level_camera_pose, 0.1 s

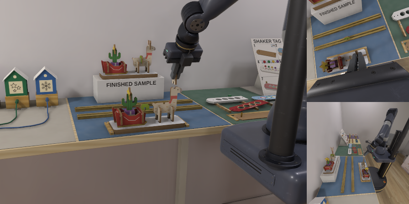R 79 195 995, -17 85 51, 94 -1 33, 5. Base. Camera 371, 1 28 96, 100 -3 0
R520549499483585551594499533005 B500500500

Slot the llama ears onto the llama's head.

R520550499482584551594500533000
